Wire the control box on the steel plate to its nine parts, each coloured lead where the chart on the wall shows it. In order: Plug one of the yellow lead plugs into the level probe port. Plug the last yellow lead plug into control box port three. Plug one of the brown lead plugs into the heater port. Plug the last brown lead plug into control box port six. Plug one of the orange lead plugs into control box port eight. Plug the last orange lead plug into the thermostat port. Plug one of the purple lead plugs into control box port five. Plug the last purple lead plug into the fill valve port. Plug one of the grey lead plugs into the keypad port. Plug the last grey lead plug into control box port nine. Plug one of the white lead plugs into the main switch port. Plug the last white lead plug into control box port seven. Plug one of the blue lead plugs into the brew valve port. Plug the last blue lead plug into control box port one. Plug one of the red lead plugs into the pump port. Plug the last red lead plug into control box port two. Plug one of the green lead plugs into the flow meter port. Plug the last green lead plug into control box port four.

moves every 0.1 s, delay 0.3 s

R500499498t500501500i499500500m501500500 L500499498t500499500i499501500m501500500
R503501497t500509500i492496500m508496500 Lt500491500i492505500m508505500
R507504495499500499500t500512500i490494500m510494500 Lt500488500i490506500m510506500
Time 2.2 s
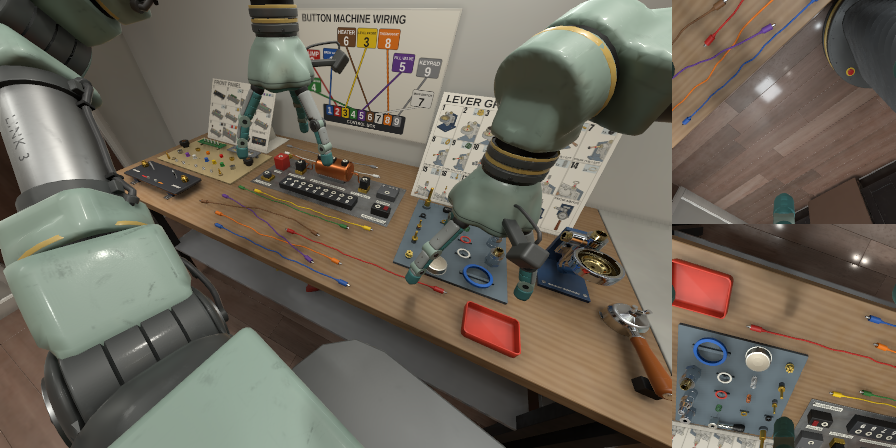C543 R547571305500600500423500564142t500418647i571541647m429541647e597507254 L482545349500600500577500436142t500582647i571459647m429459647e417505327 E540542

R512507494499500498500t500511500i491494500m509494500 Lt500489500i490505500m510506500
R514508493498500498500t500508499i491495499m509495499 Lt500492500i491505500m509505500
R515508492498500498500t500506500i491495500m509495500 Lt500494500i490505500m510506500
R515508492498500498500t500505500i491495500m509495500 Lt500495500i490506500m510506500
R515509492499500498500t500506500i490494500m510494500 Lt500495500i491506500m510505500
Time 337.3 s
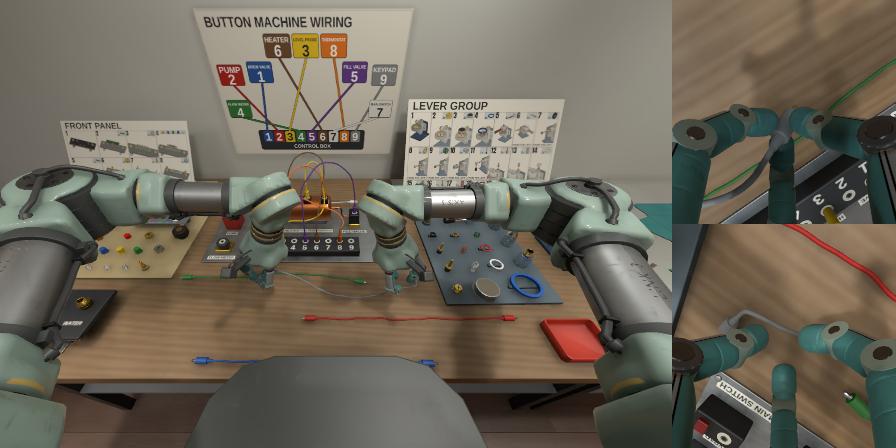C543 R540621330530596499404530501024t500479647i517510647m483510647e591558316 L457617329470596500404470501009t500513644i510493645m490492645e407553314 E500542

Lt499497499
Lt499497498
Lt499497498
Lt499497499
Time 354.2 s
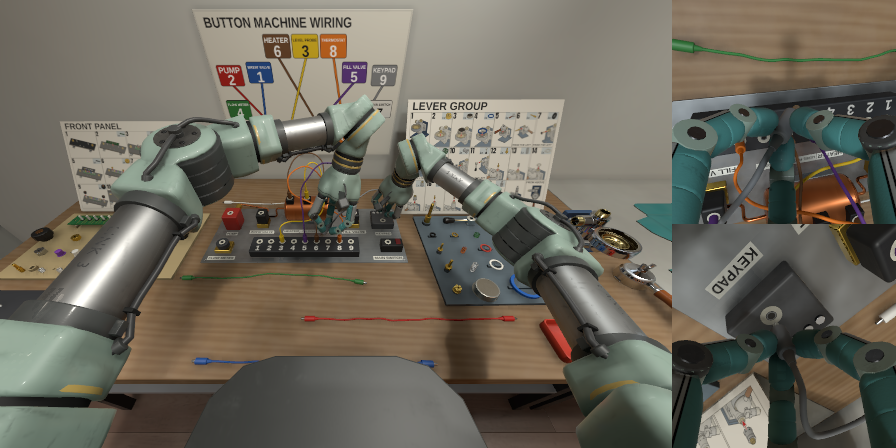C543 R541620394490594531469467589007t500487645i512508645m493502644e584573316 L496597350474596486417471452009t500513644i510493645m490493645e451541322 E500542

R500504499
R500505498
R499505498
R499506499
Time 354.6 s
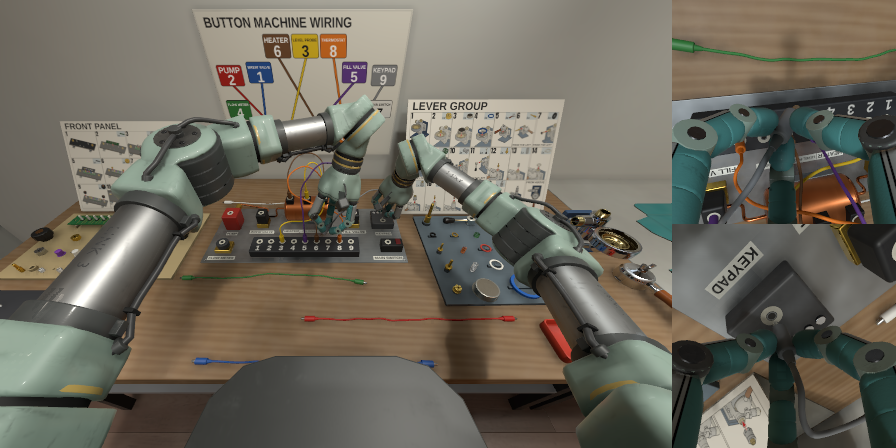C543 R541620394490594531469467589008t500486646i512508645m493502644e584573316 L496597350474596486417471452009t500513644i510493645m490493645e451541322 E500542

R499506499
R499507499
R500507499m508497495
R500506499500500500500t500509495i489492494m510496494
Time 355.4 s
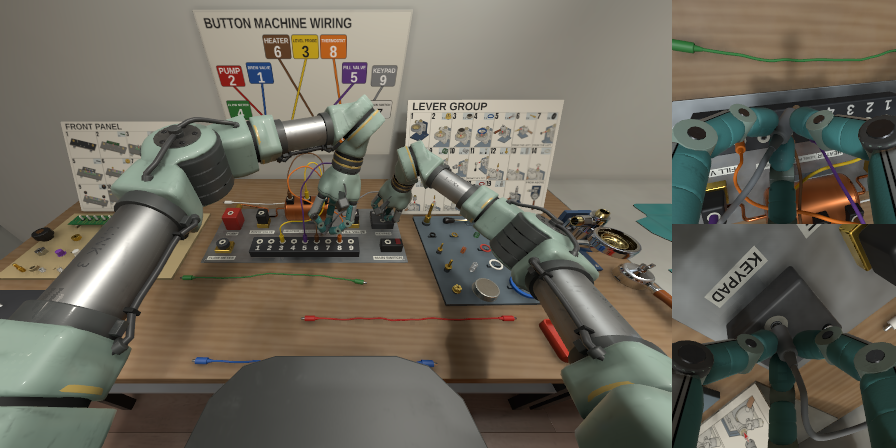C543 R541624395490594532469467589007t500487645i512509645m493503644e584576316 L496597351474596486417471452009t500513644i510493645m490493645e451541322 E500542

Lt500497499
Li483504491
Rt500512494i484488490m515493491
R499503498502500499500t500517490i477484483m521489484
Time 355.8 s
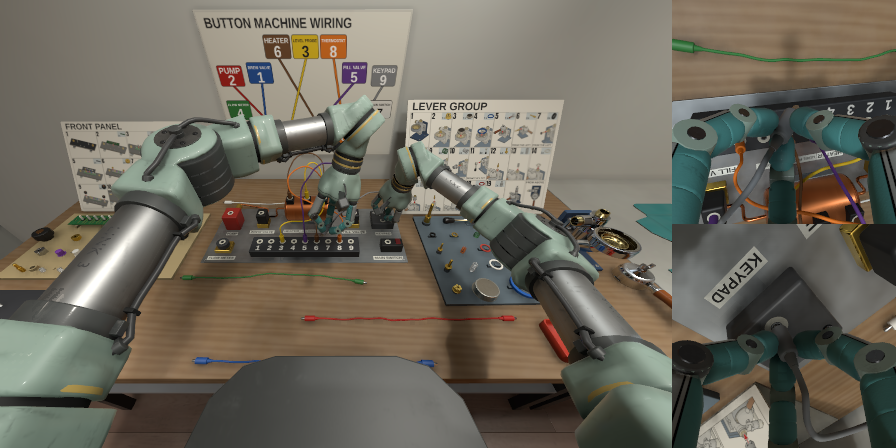C543 R541624394489594532469466589007t500488645i512509645m493503643e584576316 L496597351474596486417471452009t500513644i510493645m490493645e451541322 E500542

R499503497504500499500t500518489m522489483
R499505497t500518490i476484483
R499507497
R499509498t500518490i476483482
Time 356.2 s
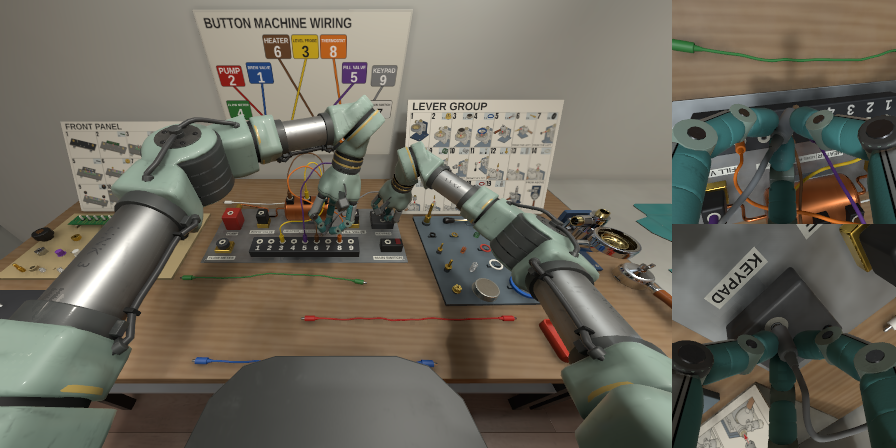C543 R541624394490594532469466589006t500488645i512508645m494502643e584576316 L496597351474596486417471452009t500513644i510493645m490493645e451541322 E500542

R499510499
R499511499
R499511499
Ri477481481
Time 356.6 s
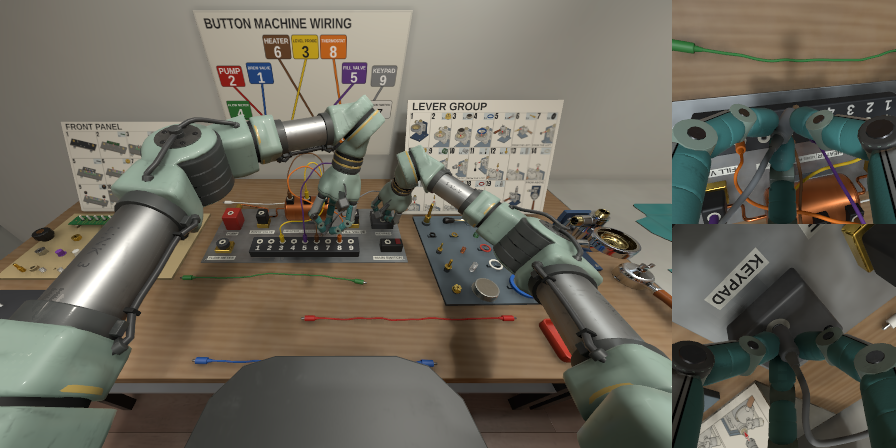C543 R541625394490593536468463587005t500489644i511509645m494502642e586578315 L496597351474596486417471452009t500513644i510493645m490493645e451541323 E500542

hold
hold
hold
R498503498i477479481m522491484
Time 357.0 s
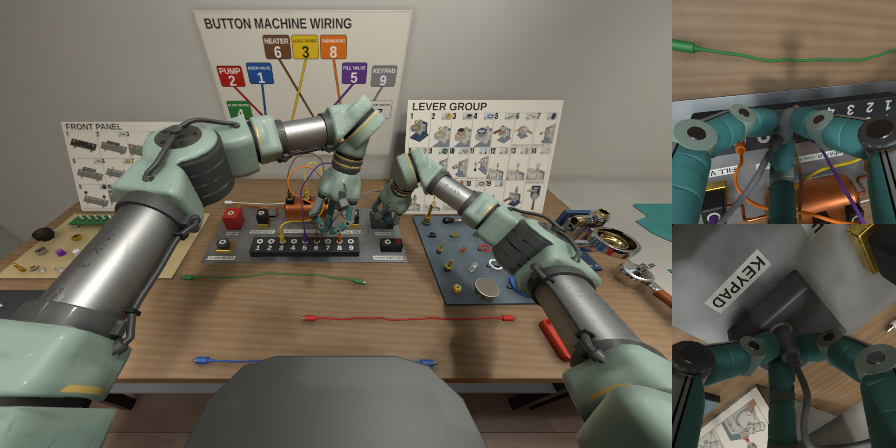C543 R541626394490593536468463587005t500489644i511510645m494501642e585578315 L496597351474596486417471452009t500513644i510493645m490493645e451541323 E500542

R498500498
R498497498
R498496498t500513493i481485487m517494489
R498496498t500505498i493494497m506498497
R498496498t500499500i500501500m500501500
Rt500498500i501501500m498501500
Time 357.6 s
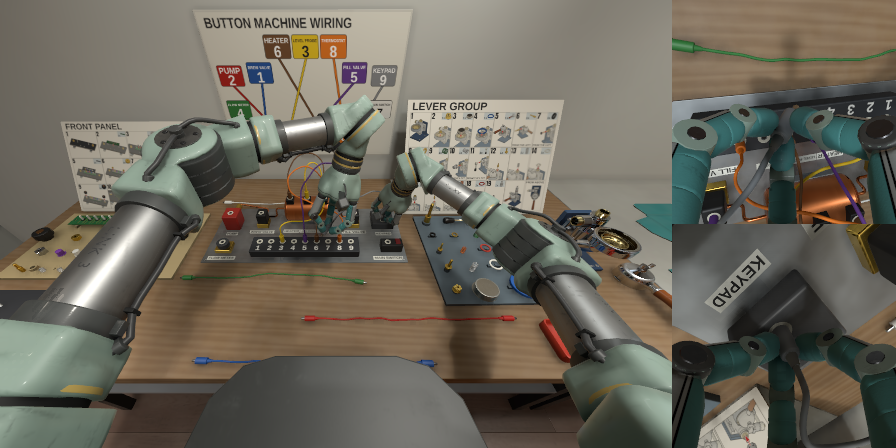C543 R541626394490593535468464588005t500489644i511510645m494501642e585578315 L496597351474596486417471452009t500513644i510493645m490493645e451541322 E500542

Rt500498499i502501499m498502499
Rm499501499
Rt500499499
hold
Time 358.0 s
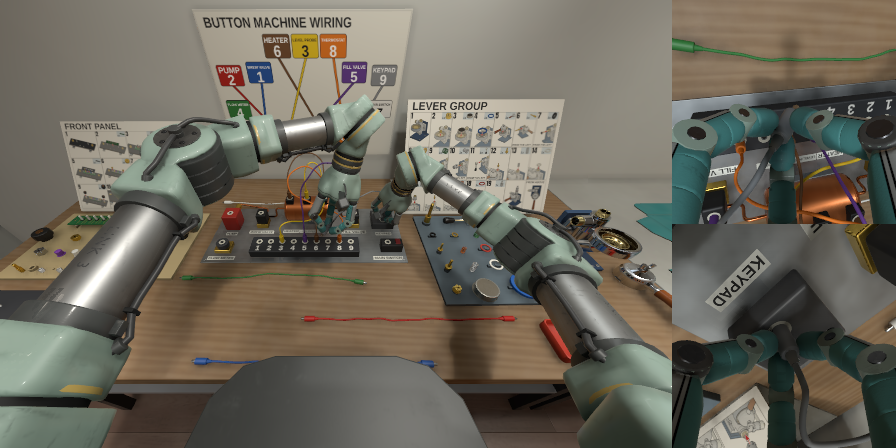C543 R541625394490593535468464588009t500487645i512511646m492502643e585577314 L496597350474596486417471452009t500513644i510493645m490493645e451541322 E500542

R500497499i499500500
R500493499m501501500
R500487499
R500476497
R502467492t500499501i501499500m497502501 L499499499500499499500
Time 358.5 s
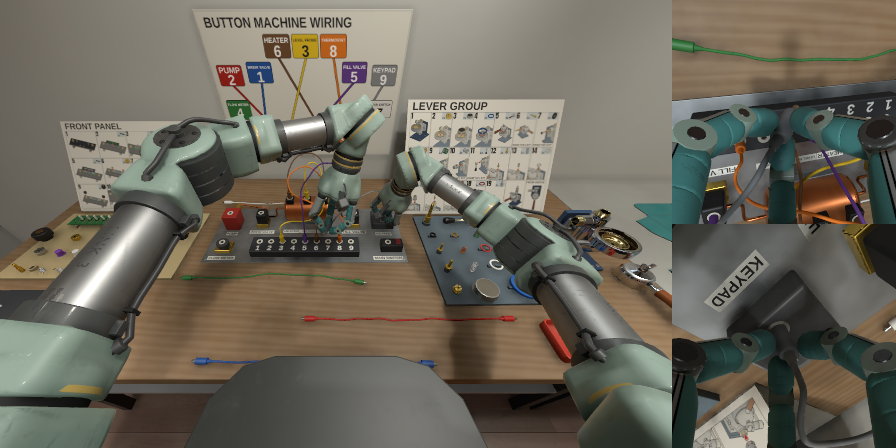C543 R541625394490593535468464588012t500485644i513511645m491503643e586577314 L496597350474596486417471452009t500513644i510493645m490493645e451541322 E500542

R507464476t500497502i503499501m494504503 L501501502502499496500
R513467461500499499500t500496502i504499501m493504503e531497487 L503503505504498493500
R514475455498495497500m494504503 L505505507507497491500
R512482460496490495500t500498501i502500501 L505505507508497490500
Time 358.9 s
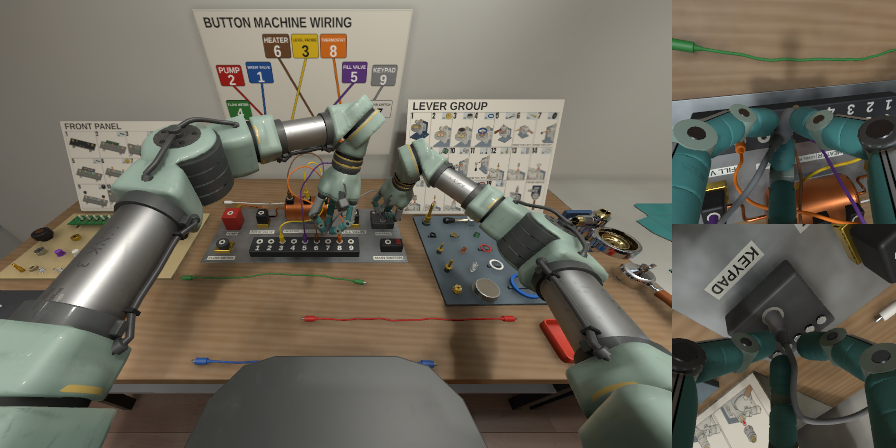C543 R541619393490593535468464588012t500485644i513511645m491504643e587574315 L496597350475596486417471452009t500513644i510493645m490493645e451541322 E500542

R508487468494485493500m498502501 L505506508508497490500
R504490474493482491500i501500501 L505506509508497489500
R504492475492480490500 L505507509508497489500
R505493475492480490500 L506506509508497489500
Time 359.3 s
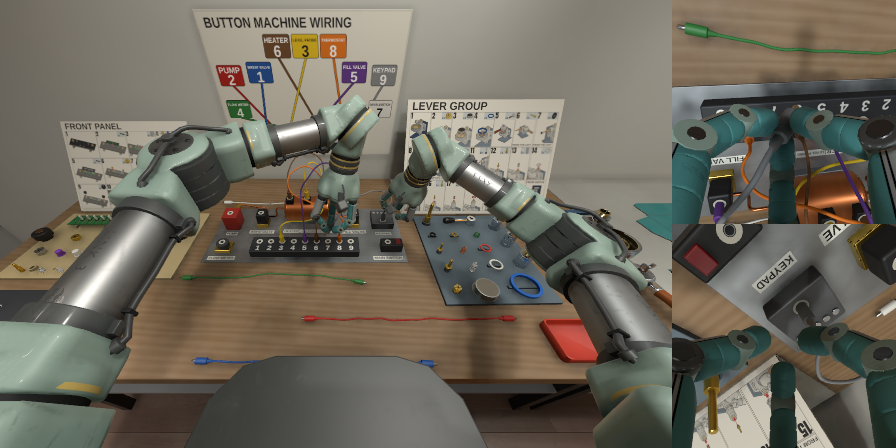C543 R545610380491594533462466586022t500481646i516510646m483509646e598571310 L498599353484598492416482448009t500513644i510493645m490493645e446546323 E500542

R509493469492480490500 L505506508508497489500
R513493462492480490500 L506506508508497489500
R517492453492480490500 L506506508508497489500
R521492447492480490500 L506506508508497489500e491526499
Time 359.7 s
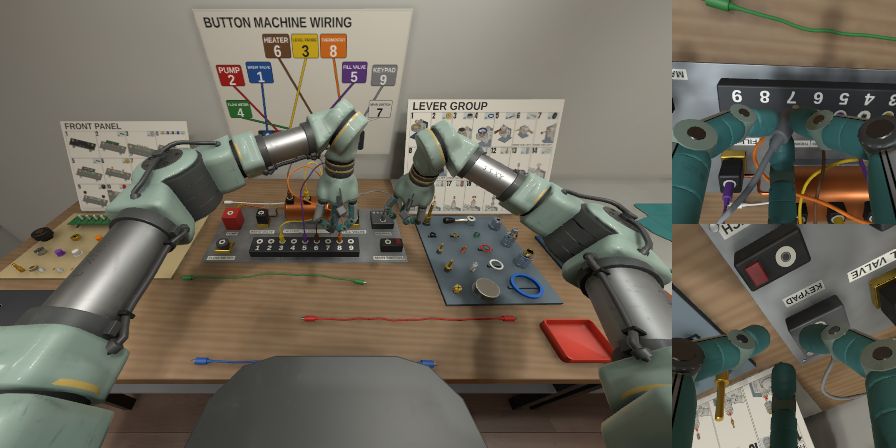C543 R547608373495597525443476579023t500481646i517510647m483510646e600566310 L501601356495600499417495445009t500513644i510493645m490493645e442551323 E500542

R523493444492480490500 L505506508508496490500
R524493443492480490500 L505507507508496490500
R525494443492480490500 L504507507508497490500
R524493442491480490500 L505507506508497489500
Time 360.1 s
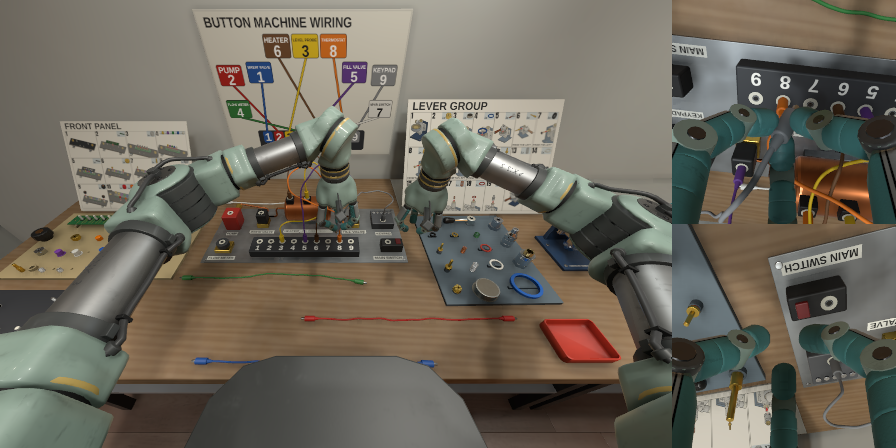C543 R553606359501599516425490565023t500481646i517510647m483510647e606560307 L503603360507599508419510442009t500513644i510493645m490493645e438558323 E500542

R524493442491480490500 L504507506508497489500
R524493442491480490500 L505508506508497489500
R524493442492480490500 L507513509507497490500
R525493442492480490500 L509519511506498491500
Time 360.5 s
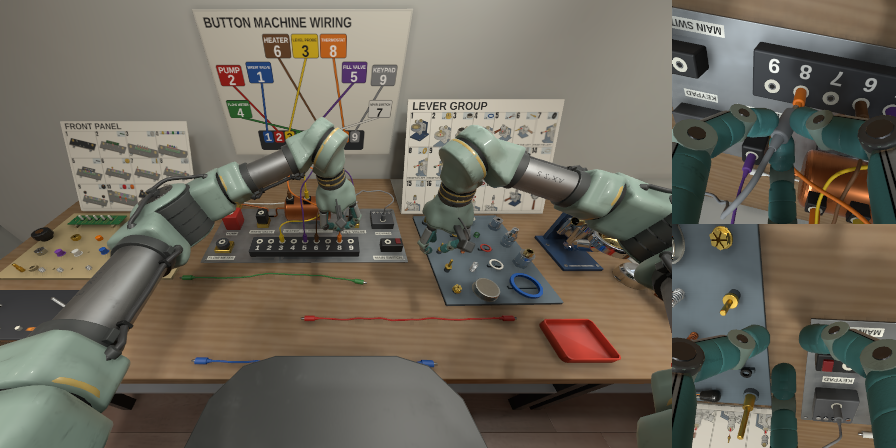C543 R561604341509599509412504547023t500481646i517510647m483510647e615555300 L505606363517597517423524441009t500513644i510493645m490493645e434566322 E500542

R524494442492480490500 L511526512506498492500
R524494443492481491500 L512529511506498493500
R520495452493484492500 L510527509505498494500
R515495463495487494500 L507520506504498495500
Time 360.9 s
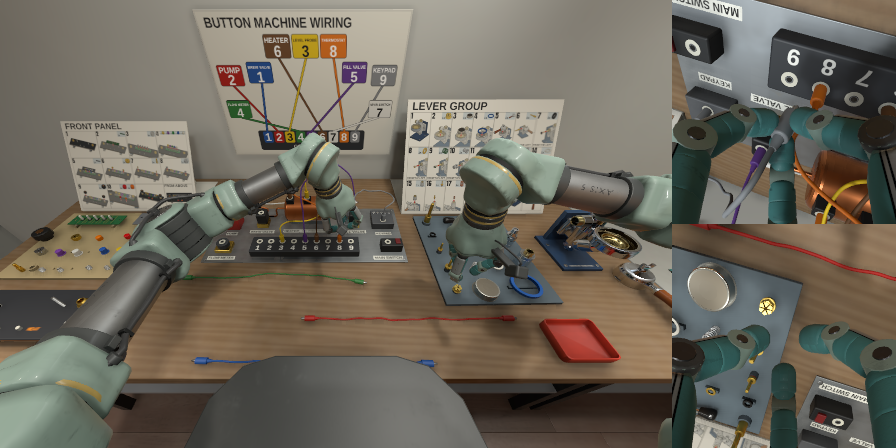C543 R570602320520598503404519522023t500481646i517510647m483510647e624549291 L509611367529592526429538441009t500513644i510493645m490493645e432577319 E500542

R508496477496492496500 L503511503
hold
hold
R499499499
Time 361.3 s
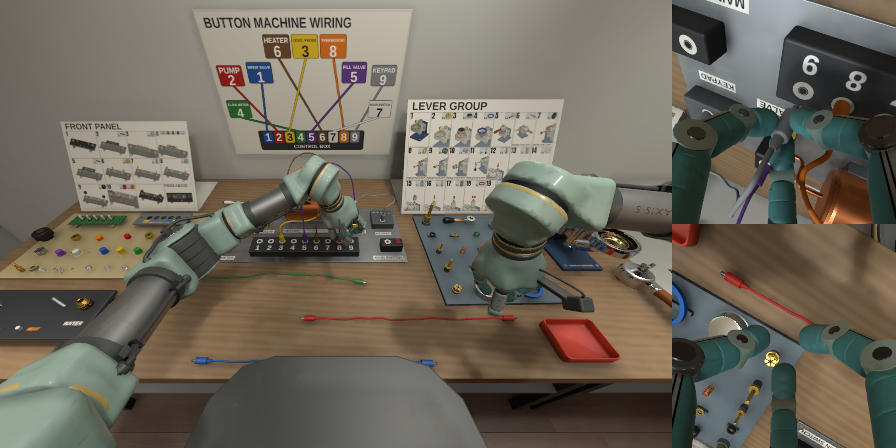C543 R577601306527596501404527504023t500481646i517510647m483510647e628546286 L512619370533589531433545441009t500513644i510493645m490493645e433584318 E500542

hold
hold
hold
hold
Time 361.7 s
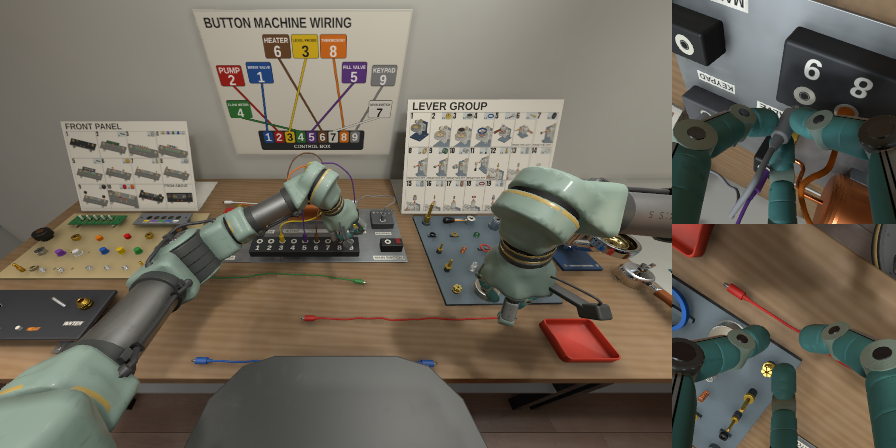C543 R578600303529596500404529500023t500481646i517510647m483510647e628545285 L512620370534588532434547441009t500513644i510493645m490493645e433586317 E500542

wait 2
L498501499500501499500
L497503499
L497505499
L498506499500500499500t500492496i487509492m512509492
L499507499
L499508499
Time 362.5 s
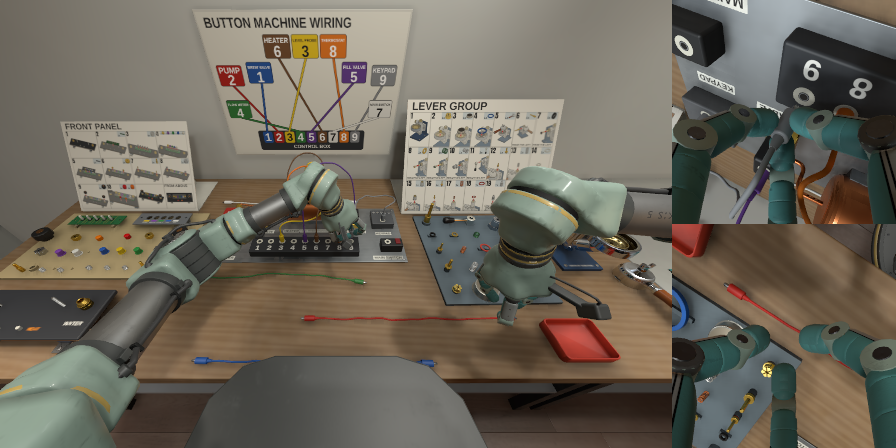C543 R578601303529596499404529500023t500481646i517510647m483510647e628545285 L512621370535588531434547442009t500513644i510493645m490493645e432587317 E500542

L499508499m513507493
L499508499
L499508499
L500508499t500493497
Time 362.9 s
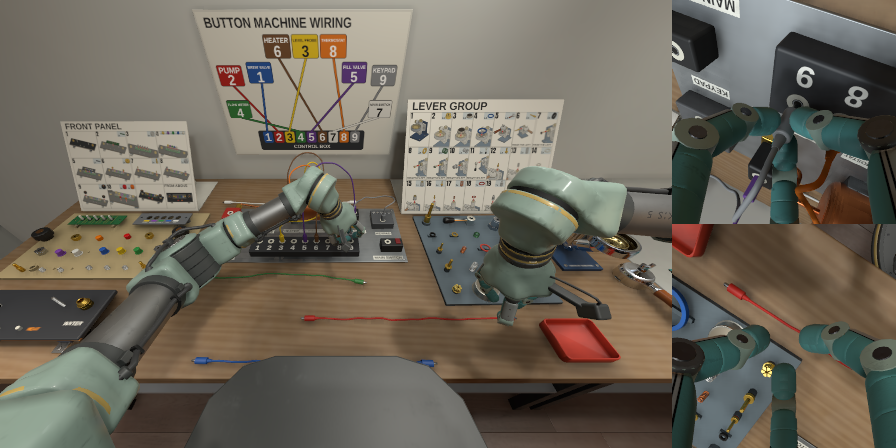C543 R578601303529596500404529500023t500481646i517510647m483510647e628545285 L512624371536588531434548442008t500513644i510494644m489494644e432588316 E500542

hold
hold
L499506499
hold
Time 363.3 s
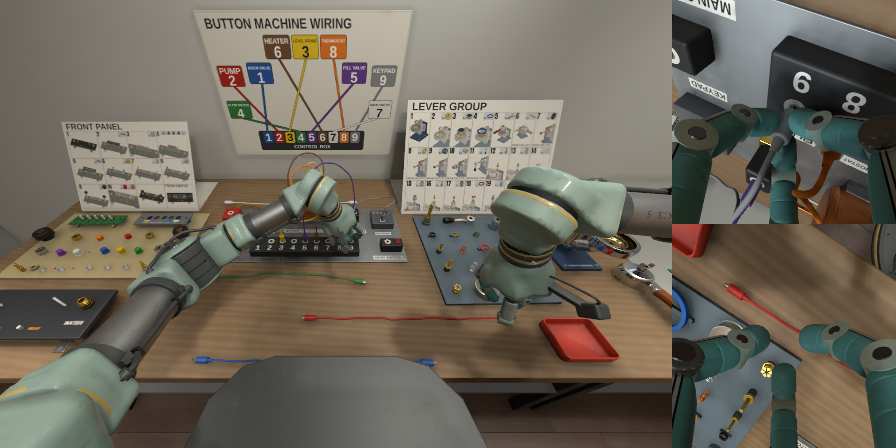C543 R578601303529596500404529500023t500481646i517510647m483510647e628545286 L512625371536588532434548442008t500512643i510494644m489494645e432589316 E500542

hold
L500506499500500501500t500488493i480512486m520512486
L500506499501500502500t500484491i477515482m524514482
L500508498i476515482
L500510498501500502500m524514482
L500512499
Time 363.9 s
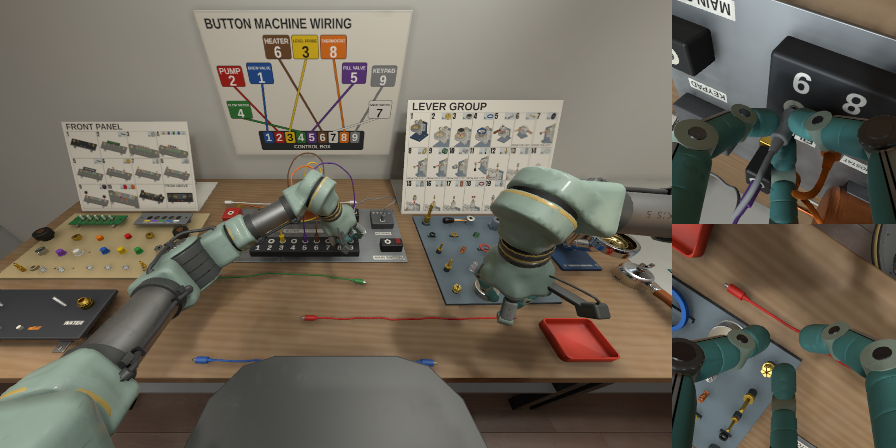C543 R578601304529596500404529500023t500481646i517510647m483510647e628545286 L512625371536588532434548442008t500512643i509493644m489494645e433589316 E500542

L500513499
hold
hold
hold
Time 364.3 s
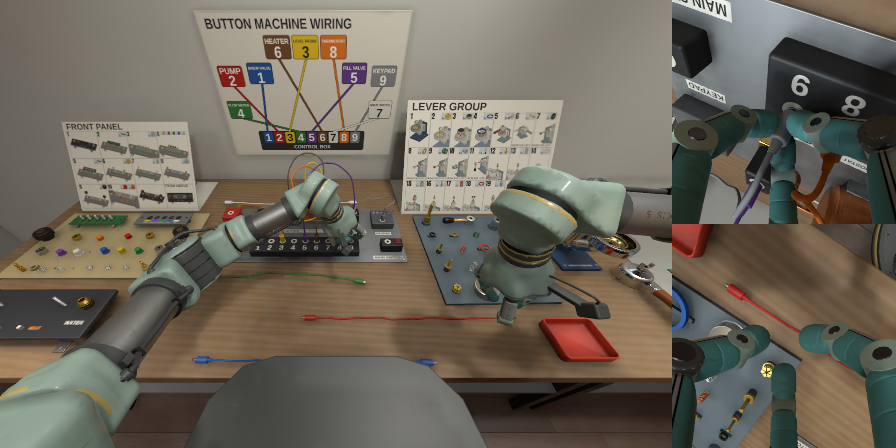C543 R578601304529596500404529500023t500481646i517510647m483510647e628546286 L512626371534588533433548443007t500511642i509493644m489493645e433589316 E500542

hold
L500504500
L500499500
L500497500
L500495500
L499495499t500490495i483511488m518510488
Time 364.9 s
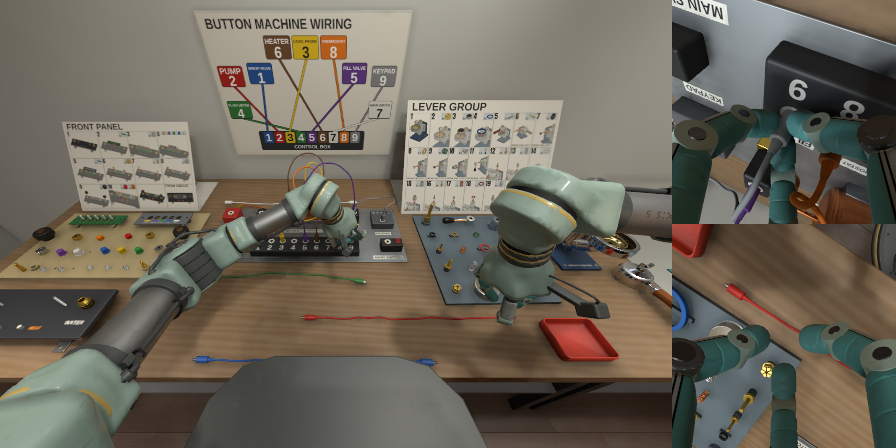C543 R578601304529596500404529500023t500481646i517510647m483510647e628546286 L512626371534588534433548443007t500511642i509493644m490493644e433590316 E500542

Lt500500501i497503497m504502497
Lt500507503i507497502m495497502
Lt500508503i508496502m493495502
Lt500508502i508495502m493495502
